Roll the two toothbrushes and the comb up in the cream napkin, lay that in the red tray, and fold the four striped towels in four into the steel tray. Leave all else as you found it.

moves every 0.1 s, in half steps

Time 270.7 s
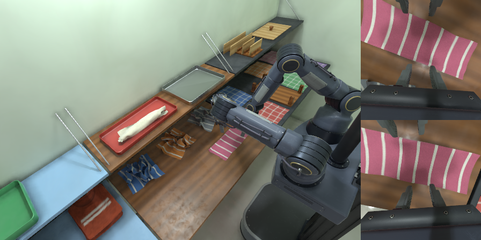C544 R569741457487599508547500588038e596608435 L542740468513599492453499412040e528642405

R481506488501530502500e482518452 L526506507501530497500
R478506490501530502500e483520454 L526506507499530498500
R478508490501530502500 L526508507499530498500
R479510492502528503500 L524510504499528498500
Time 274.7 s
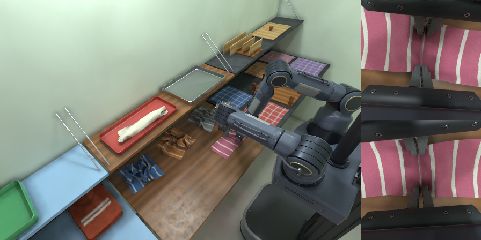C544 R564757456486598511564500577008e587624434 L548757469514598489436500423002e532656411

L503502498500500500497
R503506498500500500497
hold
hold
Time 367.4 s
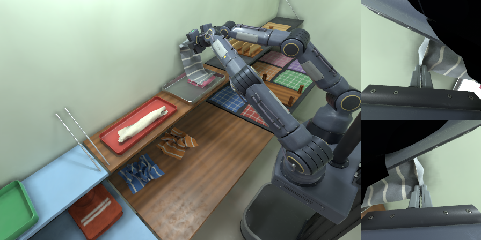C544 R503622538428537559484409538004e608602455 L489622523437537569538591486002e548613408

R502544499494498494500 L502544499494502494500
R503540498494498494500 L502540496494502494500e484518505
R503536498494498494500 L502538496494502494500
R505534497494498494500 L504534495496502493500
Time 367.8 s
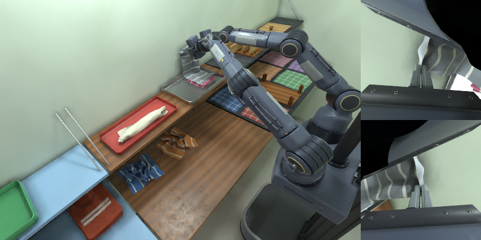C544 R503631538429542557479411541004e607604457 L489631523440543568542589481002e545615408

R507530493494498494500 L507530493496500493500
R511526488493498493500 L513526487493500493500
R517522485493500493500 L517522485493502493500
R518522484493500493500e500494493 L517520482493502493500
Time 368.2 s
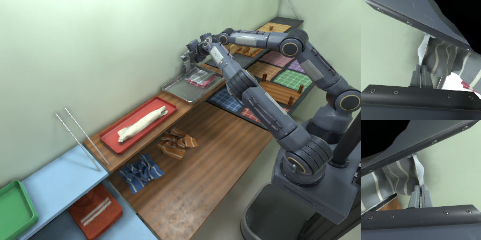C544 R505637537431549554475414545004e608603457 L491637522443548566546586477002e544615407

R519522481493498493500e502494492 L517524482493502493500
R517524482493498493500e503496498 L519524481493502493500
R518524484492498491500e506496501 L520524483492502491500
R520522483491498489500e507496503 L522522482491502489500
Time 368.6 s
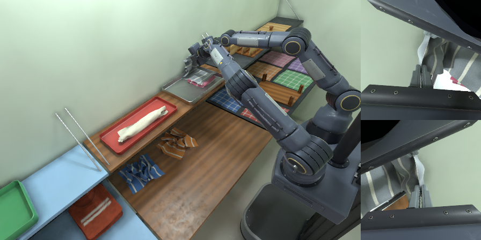C544 R508642534433555550470418549004e609601456 L494642518446555564550582472002e542613404

R522522479491496489500e508494502 L521524480489502490500
R522524479492498491500 L522524479490504492500
R524522478492498491500 L524522478492504491500
R526522477491498489500 L525522475491502489500
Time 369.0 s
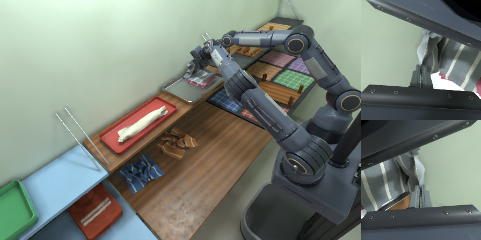C544 R512647530436562546464424553004e612599455 L498647514452562561555576466002e541612401

R524520478491498489500 L524520478491502489500
R517514485494498494500 L515512486
R507504493 L507504493
hold
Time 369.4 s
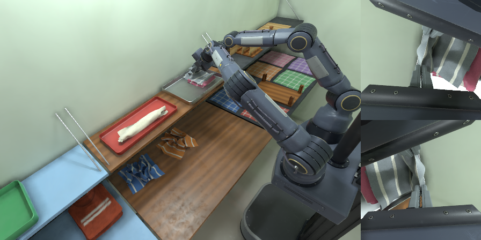C544 R515650527439567542460428556004e613597455 L501650512455567559558572462002e540611399

hold
hold
R494472506503502505500 L494472506502500503500
R487446513507502507500 L487446513507498507500
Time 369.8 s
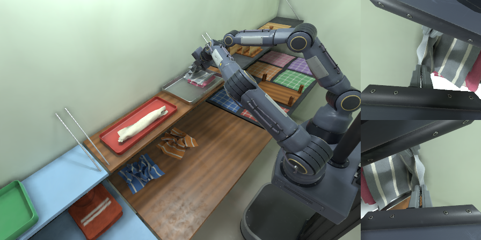C544 R515649527438566543461427556004e613597455 L500648512455566560557573463002e540611399

R485432514511502510500 L485432514511496510500
R489434509511502510500 L489434509510496513500
R493434504510502513500 L493436504510498513500
R498434504509502511500 L497436502511498510500
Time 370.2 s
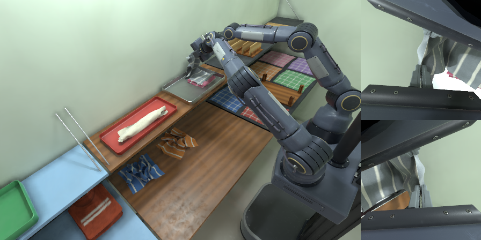C544 R512634530434557549468420550004e613596454 L497633515448557563552580470002e544609401

R502438499508502509500 L502438499510498508500
R504442495506502506500 L505442497506498506500e508494502
R508442490506502506500 L511440491504498507500e506492499
R513442487505502504500 L513442487503500505500e508488495
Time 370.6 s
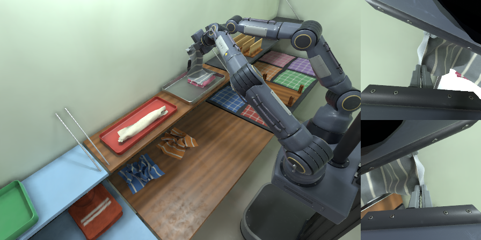C544 R513622529432552552472417547004e615594452 L498622514445552565548584474002e545606400

R518444484505500504500 L518442484505500504500
R520444483503500505500 L519444481505498504500
R520444483503502505500 L519446481505498504500
R519446481503502505500 L519446481503498505500
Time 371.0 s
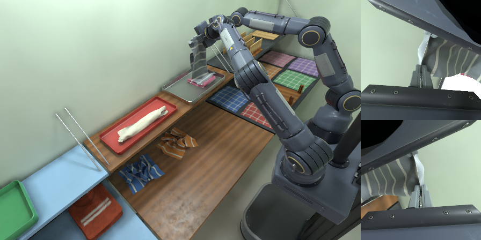C544 R516611526431549554475415545004e620590449 L502611511443549566547585477002e548601397

R521442480 L522444482502500503500
R522440482503500501500 L521440480
R522434479 L522436479501500502500
R524436478501500502500e509490485 L524434478
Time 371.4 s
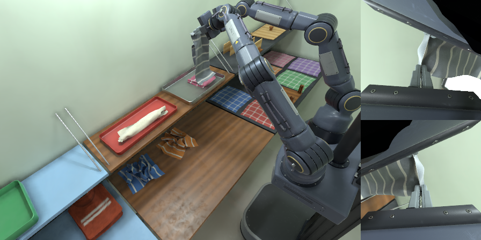C544 R520598522431548554475414544004e623586446 L506598507442547566545586478002e551598395

R527438476e513488483 L527438476
R528446473501500502500e518486484 L528446473503500501500
R530458469e527482483 L530458469
R537472465 L537472465
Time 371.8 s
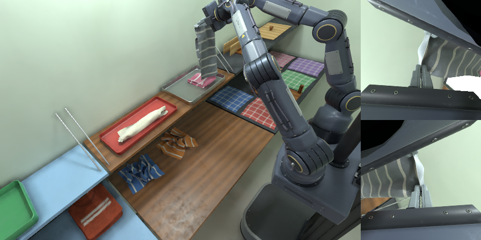C544 R526589517430547554476413544004e628583442 L511589501442546567545587479002e554593392

R547484454498500497500 L549484453495500496500
R557494443492498491500 L557494441490502492500
R568500427490498487500 L572498427488504489500e503472437
R576500417488498489500 L576500417490502487500e505472429
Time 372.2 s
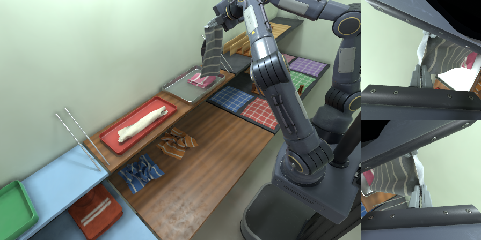C544 R537588504433553551471417548004e640577436 L524587489446553565549583473002e556587380

R574502414488498489500 L573502417490502487500e509476431
R566504421487498487500 L563504423487504487500
R549516431486500485500 L546516434484508486500
R535528436482504483500 L528528440483514485500
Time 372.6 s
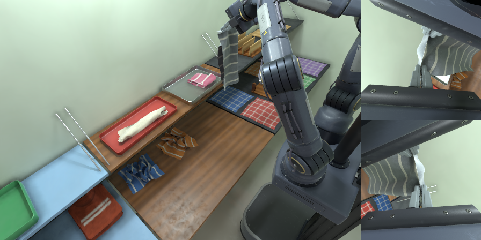C544 R549590489437563545464425555004e654574431 L535590474453563562555576464002e557583367

R522548434482508483500 L517548440482516483500
R515558434483508485500 L511558441482516483500
R510544456489506490500 L506542461488510489500
R507516484495502496500 L504516483495504496500
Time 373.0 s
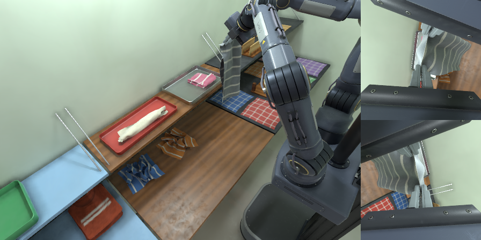C544 R552599478445572542461434564004e656574427 L536599464465573559558566452002e557582356

hold
hold
hold
hold
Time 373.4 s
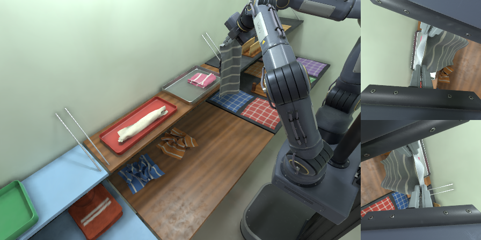C544 R552599479445573541460434564004e656574428 L536599464465573559557566452002e557582356

R501496497
hold
hold
hold
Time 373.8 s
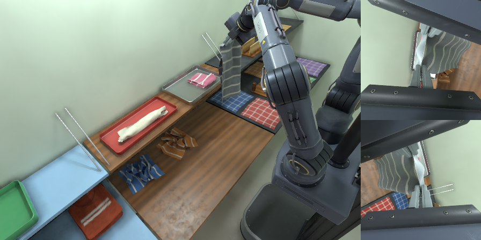C544 R552599479445573541461434564004e655574427 L536599464465573559557566452002e557582356

R504534472493502493500e490500485 L500532477491506494500
R504568446486506485500 L496566453485514488500
R501578433483508485500 L492580441482516483500
R498572437483508485500 L492574446482516483500
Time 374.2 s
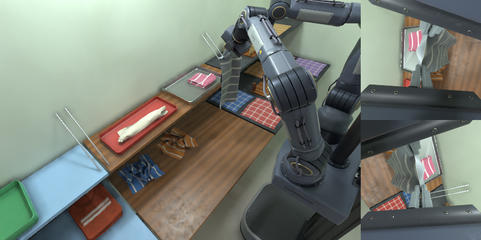C544 R551612468454581536458444571004e653574424 L535612456476581554558556441002e557582349

R498564444483512487500 L493562455483518487500
R499556449483514492500 L492554460484522493500
R499548449484516493500 L490550461484522493500
R498548447485516495500 L489548460484522493500
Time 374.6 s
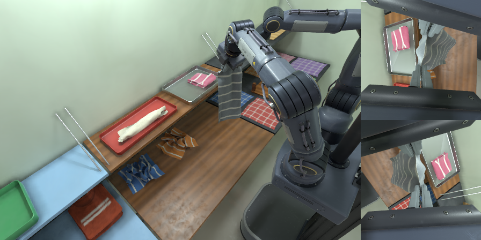C544 R550622459461587532462454580004e649575419 L533622448487587548552547429002e556582345

R494544449487516494500 L487544461487522494500
R494544452487516494500 L487544464487522494500
R492542453485516495500e469512472 L487542464485522495500
R492542453485516495500 L485542465485522495500
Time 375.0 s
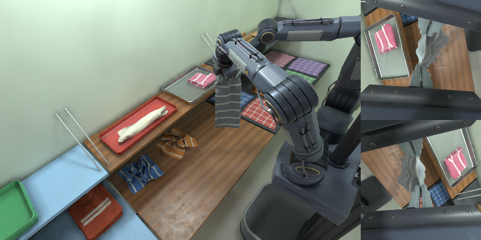C544 R548633448469591526471465589004e643577414 L529633440499592539540536416002e554584343

R492542453484518493500 L486542466485522495500
R491540456486516492500 L484540467485522495500
R490540457487516494500 L485540469484522493500e465520505
R490540457485516495500 L486540471486522492500
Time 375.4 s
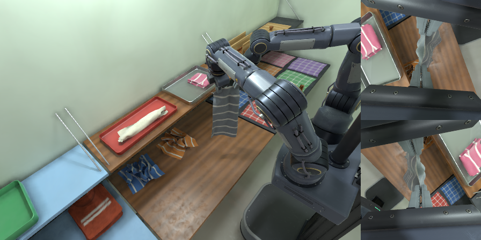C544 R545641439476595521480475595004e637579410 L525641433509595528528525407002e549587344

R490542457485518495500 L486542474485522495500
R489540460485518495500 L487542475485522495500
R489540460487518499500 L488542477487522499500
R487540461490520499500 L485542476490524499500
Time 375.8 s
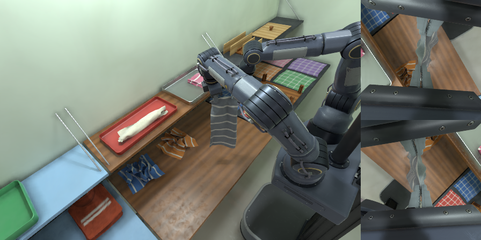C544 R542650430481597514493484598004e630582407 L522650428515597518513516402002e543591345

R490540461491522501500 L487538480491526501500
R488542462491524501500 L487540480491526501500
R488542462492524503500 L487540480492526503500
R487538464492522503500 L487540480492526503500
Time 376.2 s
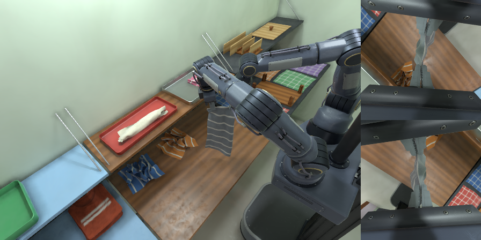C544 R539659423482598512509490599004e626586402 L518659424517598509494510401002e539594347

R487538464491522501500e476522473 L488538481491526501500
R486538466491522501500 L489538483491526501500
R486538466492522503500 L489538483494524501500
R486538466492524503500 L490538485494524501500
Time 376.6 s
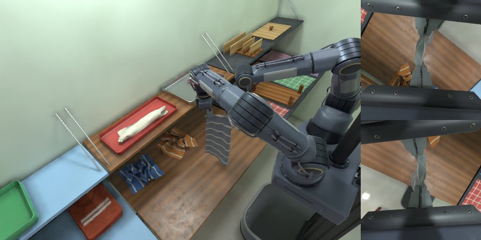C544 R535667415483598509525496597004e621590397 L515667420517598501476505403002e535597348

R486538466491524501500 L490538485492526503500
R486536471491520501500 L492534486492524503500
R491522482496514500500 L496522493494516501500
R500508493498506501500 L501508497
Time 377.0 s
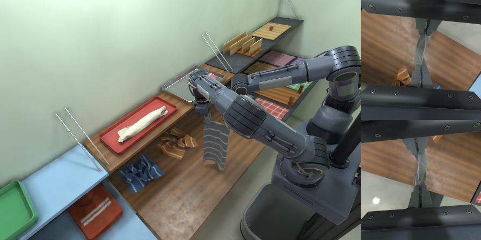C544 R532674410484599507537500593004e617595394 L513673418516598494463500407002e531601350

R504498500
hold
hold
hold
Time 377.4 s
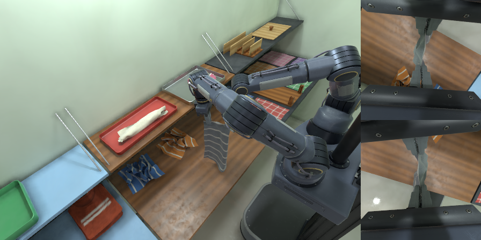C544 R533673410484598506537500593004e617595394 L513674418516599493463500407002e531601350

L503498501
R504498502
hold
hold
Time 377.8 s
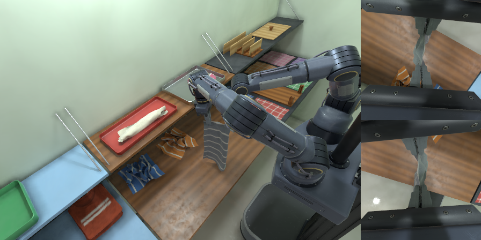C544 R533673411484599506537500593004e617595394 L513674418516598493463500407002e531601350

L503498501
R503500501
hold
hold
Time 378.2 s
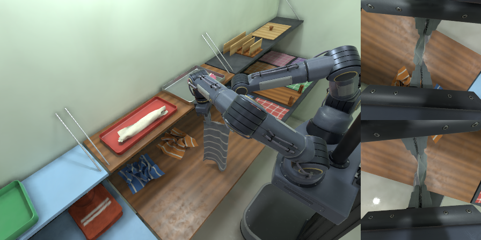C544 R533674411484598506537500593004e617595395 L513674418516598493463500407002e531601350

hold
hold
hold
hold
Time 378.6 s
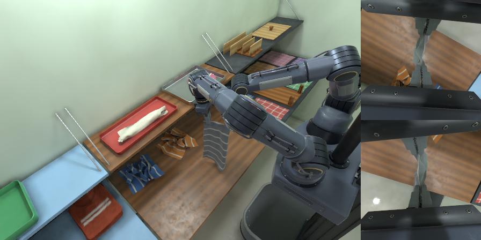C544 R533674411484599506537500593004e617595395 L513673418516598493463500407002e531601350

hold
hold
hold
hold
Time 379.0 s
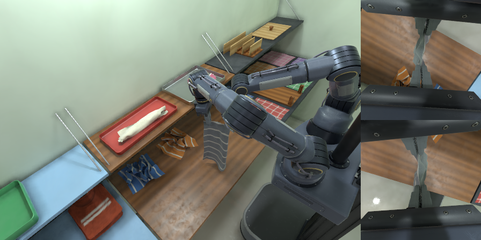C544 R533674411484599506537500593004e617595395 L513673418516598493463500407002e531601350

hold
hold
hold
hold
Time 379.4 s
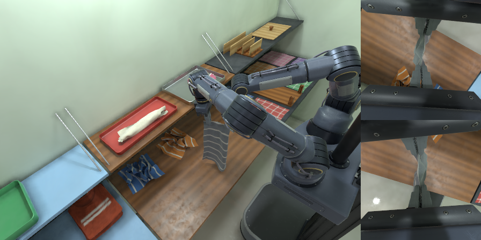C544 R533674411484599506537500593004e617595395 L513673418516598493463500407002e531601350

hold
hold
hold
hold
hold
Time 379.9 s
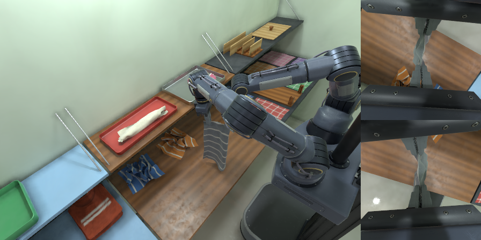C544 R533674411484599506537500593004e617595395 L513673418516598493463500407002e531601350

R516510511500506500500 L518510514500506500500
R530522521500512500500 L534522531500512500500
R536530527500514500500 L542530540500516500500
R537530529500516500500 L542530540500514500500
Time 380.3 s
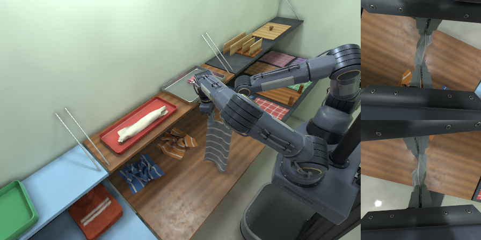C544 R538678415485599508544500590004e619594394 L519678424516598492456500410002e530603354

R537530529500516500500 L541532538500514500500e484522531
R535530530501516502500 L541530538500514500500e485524533
R535530530501514502500 L541530538502516499500e486522535
R538532531500514500500 L543530539503514501500e488520538
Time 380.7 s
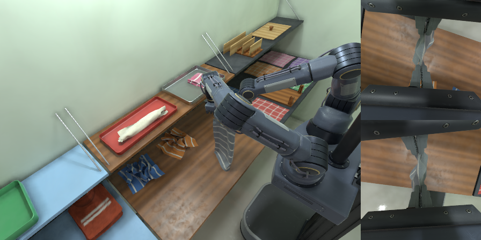C544 R545685421485598510553500585004e621593394 L527685432515598491446500416002e527607361

R539530532500510500500 L542530537501510502500
R538532535500506500500e500498504 L541532538500506500500
R539530537500504500500 L542532540500504500500
R539532537500504500500 L542530540500504500500
